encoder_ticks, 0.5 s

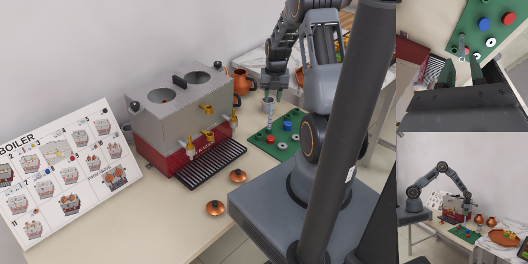R joints 30 39 100 0 40 12, 468 -233 905, 0 0 -100, -66 -75 0, 31. Torso joints 544. Base. Camera -268 540 1604, 66 -40 -63, -55 -83 -5
2386,2496,3191,2048,2508,2179,31,544,0,0,2048

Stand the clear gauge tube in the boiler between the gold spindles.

2384,2523,3184,2047,2486,2181,31,544,0,0,2048
